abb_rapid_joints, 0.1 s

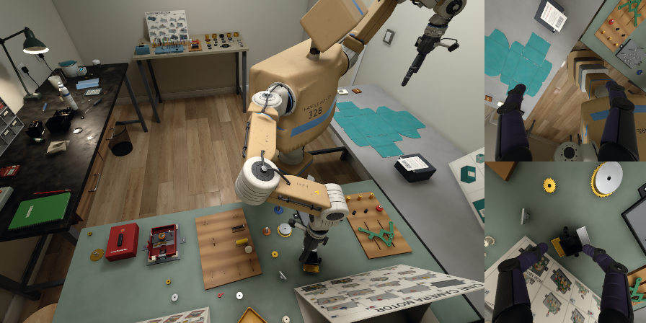R joints 88 61 -106 105 -73 -6 35, 339 -402 94, 0 0 -100, -16 99 0, 56, tips 0 -36 146, 0 36 146. L joints 166 27 -130 104 -84 61 -124, 299 282 478, 0 0 -100, 0 -100 0, 126, tips 0 75 146, 0 -74 147. Torso joints 583. Base. Camera 409 -802 888, -48 51 -71, 73 68 -1
T_ROB_R: MoveAbsJ [88.5,60.7,-106.3,104.9,-72.7,-5.6,34.6], vmax, fine, tool0;
T_ROB_R: g_MoveTo 55.5;
T_ROB_R: Set_thumb [0.0,-36.3,145.7];
T_ROB_R: Set_index [0.0,35.9,146.2];
T_ROB_L: MoveAbsJ [165.8,27.1,-130.0,104.5,-84.3,61.4,-124.3], vmax, fine, tool0;
T_ROB_L: g_MoveTo 126.1;
T_ROB_L: Set_thumb [0.0,74.6,146.0];
T_ROB_L: Set_index [0.0,-74.1,146.5];
Set_torso [582.8];
Set_base [0.0,0.0,0.0];

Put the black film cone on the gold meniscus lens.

T_ROB_R: MoveAbsJ [88.2,56.1,-107.0,102.3,-72.1,-5.6,19.7], vmax, fine, tool0;
T_ROB_R: g_MoveTo 56.0;
T_ROB_R: Set_thumb [0.0,-36.5,145.8];
T_ROB_R: Set_index [0.0,36.2,146.3];
Set_base [0.0,0.1,0.0];
